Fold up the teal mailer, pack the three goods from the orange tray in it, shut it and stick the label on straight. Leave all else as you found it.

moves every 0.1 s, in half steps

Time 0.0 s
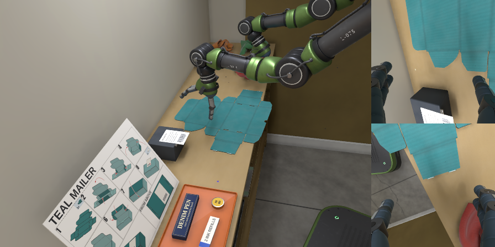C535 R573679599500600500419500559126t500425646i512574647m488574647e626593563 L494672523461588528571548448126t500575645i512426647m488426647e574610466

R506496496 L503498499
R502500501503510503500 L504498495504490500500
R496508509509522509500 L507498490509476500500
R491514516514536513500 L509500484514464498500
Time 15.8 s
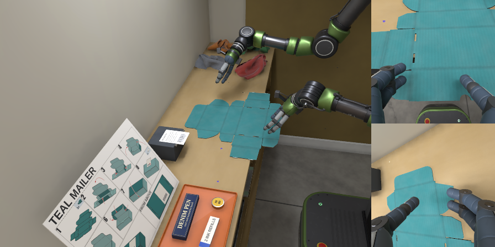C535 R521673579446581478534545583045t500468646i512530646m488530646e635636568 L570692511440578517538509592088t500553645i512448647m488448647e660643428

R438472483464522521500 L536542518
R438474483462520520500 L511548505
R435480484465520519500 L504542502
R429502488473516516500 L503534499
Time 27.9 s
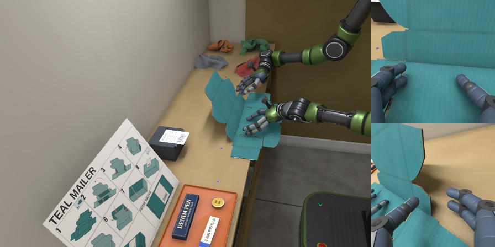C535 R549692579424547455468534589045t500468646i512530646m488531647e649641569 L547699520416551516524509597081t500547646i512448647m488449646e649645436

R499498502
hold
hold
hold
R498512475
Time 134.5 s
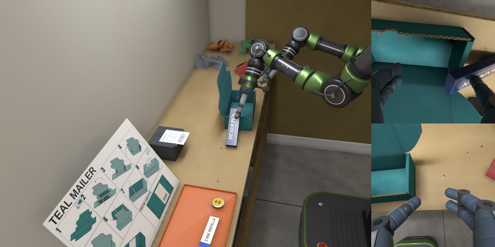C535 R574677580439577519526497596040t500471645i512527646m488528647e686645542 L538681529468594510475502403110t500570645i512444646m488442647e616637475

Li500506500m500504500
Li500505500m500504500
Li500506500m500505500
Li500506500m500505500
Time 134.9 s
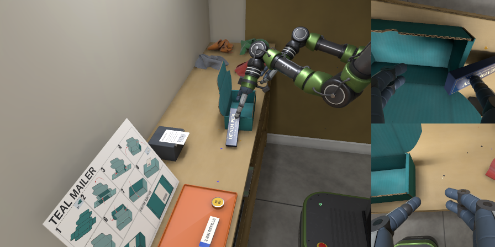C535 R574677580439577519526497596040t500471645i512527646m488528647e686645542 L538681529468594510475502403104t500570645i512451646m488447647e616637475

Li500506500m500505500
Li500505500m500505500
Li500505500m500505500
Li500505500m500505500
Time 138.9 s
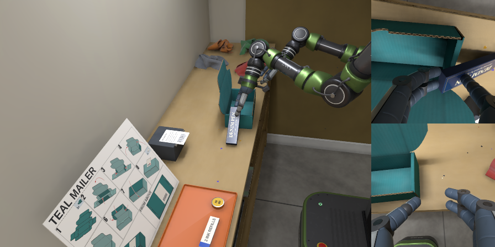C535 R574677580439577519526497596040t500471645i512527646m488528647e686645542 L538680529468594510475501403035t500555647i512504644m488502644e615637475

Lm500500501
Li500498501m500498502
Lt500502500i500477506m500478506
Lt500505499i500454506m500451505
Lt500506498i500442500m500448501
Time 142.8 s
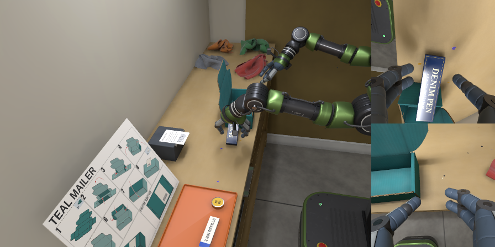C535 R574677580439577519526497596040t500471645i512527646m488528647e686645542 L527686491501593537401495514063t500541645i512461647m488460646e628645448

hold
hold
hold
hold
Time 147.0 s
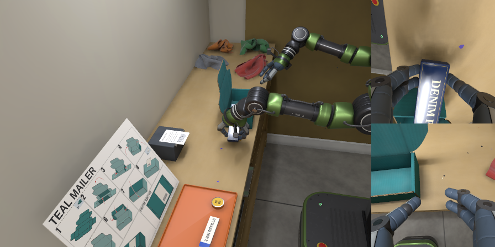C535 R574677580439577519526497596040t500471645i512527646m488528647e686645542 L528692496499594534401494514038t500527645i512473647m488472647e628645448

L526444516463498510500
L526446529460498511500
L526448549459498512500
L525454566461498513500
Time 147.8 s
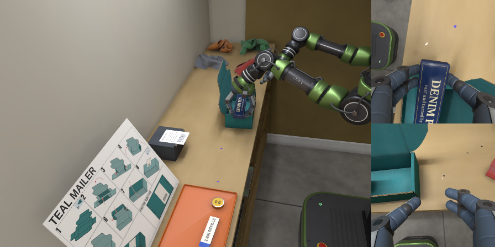C535 R574677580439577519526497596040t500471645i512527646m488528647e686645542 L536677514484598489402486517038t500527645i512473647m488472647e624643460

L523502605468500512500
L520506601471500511500
L516504571481500509500
L509500535
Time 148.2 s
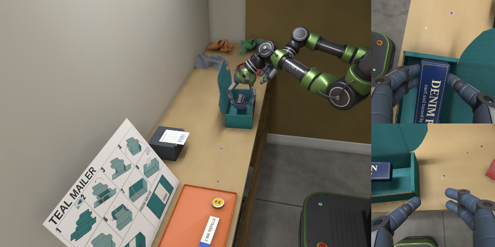C535 R574677580439577519526497596040t500471645i512527646m488528647e686645542 L539678531477593471403483520038t500527645i512473647m488472647e619639474

hold
hold
hold
hold
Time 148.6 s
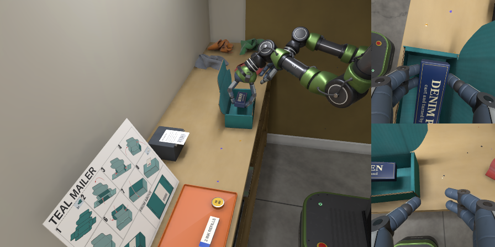C535 R574677580439577519526497596040t500471645i512527646m488528647e686645542 L540678532477593470404482520038t500527645i512473647m488472647e619638475

hold
L502520505497500501500t500480494i500518494
L500540509495500502500
L500552511493500501500
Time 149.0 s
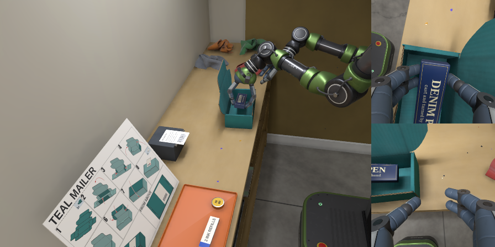C535 R574677580439577519526497596040t500471645i512527646m488528647e686645542 L540681533476592469404482520038t500527645i512473646m488472646e619638476

L498546510
L497536507497500501500
L496528505
L499518502
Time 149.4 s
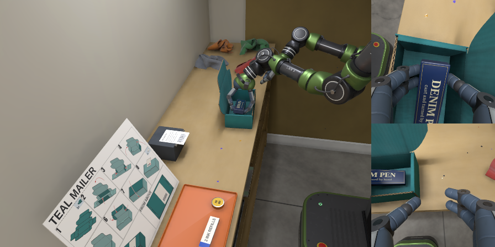C535 R574677580439577519526497596040t500471645i512527646m488528647e686645542 L539688535476591466404482520038t500528645i512473646m488472646e618637478

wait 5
L502498496
hold
hold
L502498496
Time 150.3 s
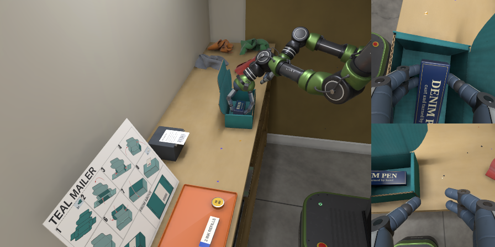C535 R574677580439577519526497596040t500471645i512527646m488528647e686645542 L539690535476591467404482521038t500528645i512473646m488472646e618637479

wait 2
L501500498t500490498i500509498m500509498
L501502498503500499500t500501500i500501500m500501500
L499504497505500498500t500501500i500499500m500498500
L500506496507500499500t500502500i500497500m500497500
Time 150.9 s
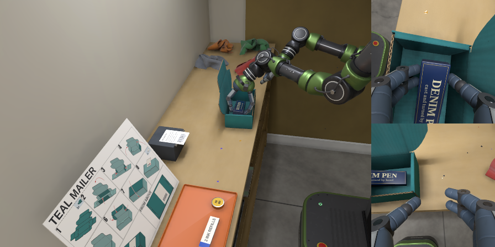C535 R574677580439577519526497596040t500471645i512527646m488528647e686645542 L538690535477592468404483520042t500530645i512472647m488470647e618637478

Lt500502500i500497500m500497500
hold
Lm500498500
hold
Lm500497500
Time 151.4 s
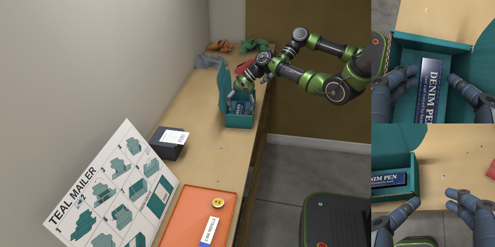C535 R574677580439577519526497596040t500471645i512527646m488528647e686645542 L538691535477592470404482520045t500532645i512470647m488469647e618637477

L501498498
L503486497
L507470494t500500499
L510452492
L513442486t500501500i500499500m500501500
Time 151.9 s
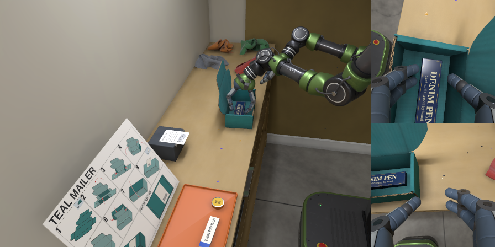C535 R574677580439577519526497596040t500471645i512527646m488528647e686645542 L539687534477592470404482520046t500532644i512469647m488467647e619638476

L513434482
L512434477t500501501
L508452482i500499500
L505474489
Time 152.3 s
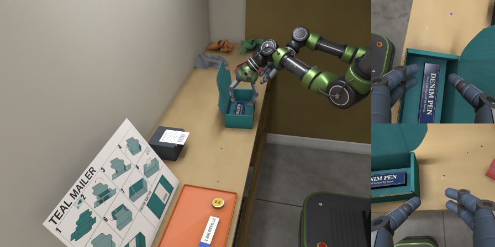C535 R574677580439577519526497596040t500471645i512527646m488528647e686645542 L541676531476592470404482520048t500533645i512469647m488468647e620639474

hold
hold
hold
L500492452508480501500t500509500i500491500m500492500
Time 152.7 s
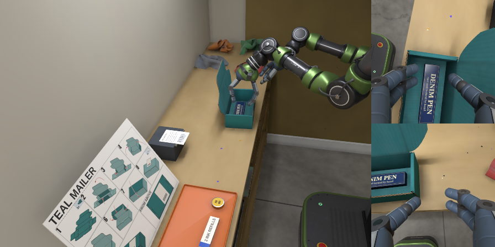C535 R574677580439577519526497596040t500471645i512527646m488528647e686645542 L541675531477592470404482520048t500533645i512468647m488468647e620639474

L500486403518462504500t500517500i500483500m500484500
L495484364524446504500t500524500i500476500m500476500
L494484357524446504500t500526500i500474500m500473500
L487488358523448504500t500522500i500479500m500476500
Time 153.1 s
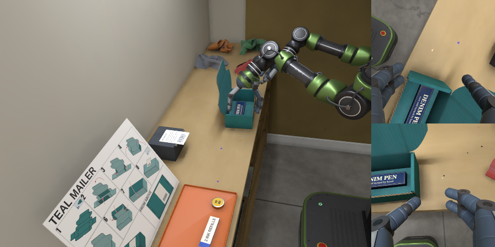C535 R574677580439577519526497596040t500471645i512527646m488528647e686645542 L540673509483596477403480488104t500561646i512441648m488440648e624642464

L482494360518454504500t500515499i500485499m500485499
L472500362516460503500
L467502363514464504500
L463504363512468503500t500501500
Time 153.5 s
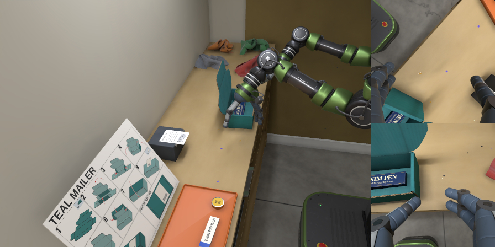C535 R574677580439577519526497596040t500471645i512527646m488528647e686645542 L535673485486598483409481463125t500571645i512430647m488430647e627645455

L463504363512468503500
L463504363512468503500
L465504364514468504500
L464504365512470503500
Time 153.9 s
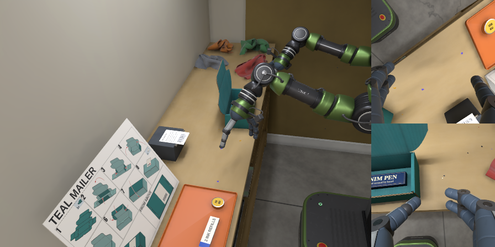C535 R574677580439577519526497596040t500471645i512527646m488528647e686645542 L528674462487599489418484445125t500572645i512430647m488430647e628645450

L462506365512470503500
L462504365512470503500
L463504363514468504500
L463504363514468504500
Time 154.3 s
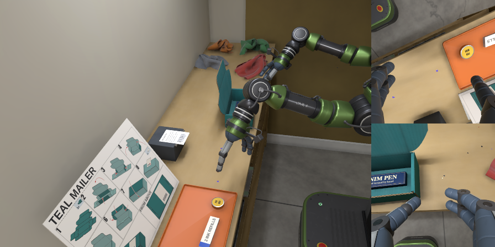C535 R574677580439577519526497596040t500471645i512527646m488528647e686645542 L521675438488599495430488429125t500572645i512430647m488430647e624645446

L465506364512468503500
L464504365512468503500
L464504365512468503500
L464504365512468503500
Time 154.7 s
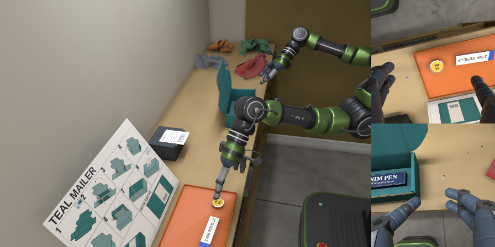C535 R574677580439577519526497596040t500471645i512527646m488528647e686645542 L515676415487599501445494416125t500572645i512430647m488430647e616643441

L464504365512470503500
L464504365512470503500
L466504371512470503500
L477502409507478503500
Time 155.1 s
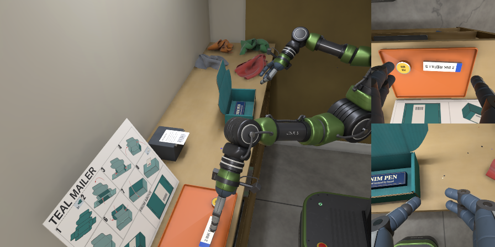C535 R574677580439577519526497596040t500471645i512527646m488528647e686645542 L508677392485599506461500408125t500572645i512430647m488430647e605638433

hold
L500496491
hold
hold
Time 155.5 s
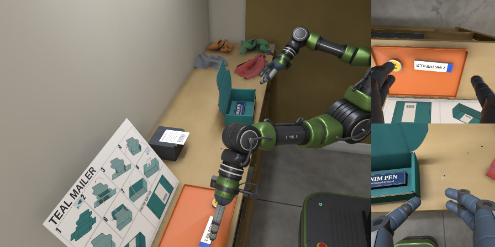C535 R574677580439577519526497596040t500471645i512527646m488528647e686645542 L507677389484598506464500407125t500572645i512430647m488430647e602637430

hold
hold
hold
L503500503
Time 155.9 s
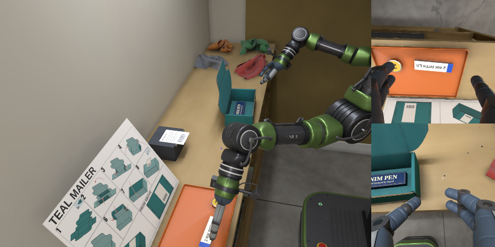C535 R574677580439577519526497596040t500471645i512527646m488528647e686645542 L507677389484599506464500407125t500572645i512430647m488430647e603637430

hold
L503498503
hold
hold
L479526508496500489500
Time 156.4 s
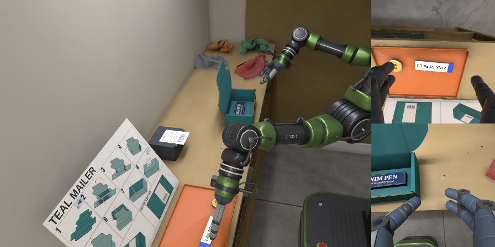C535 R574677580439577519526497596040t500471645i512527646m488528647e686645542 L507677389484599506464500407125t500572645i512430647m488430647e603637431

L457554513491500476500
L449574516490502474500
L457574513490502478500
L477568507495500487500
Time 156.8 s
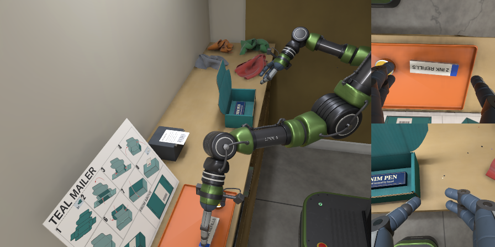C535 R573677580439577519526497596040t500471645i512527646m488528647e686645542 L500689391497600501463500407125t500572645i512430647m488429647e591631430

L489558504496500494500
L502546501
L504534502
L504520502
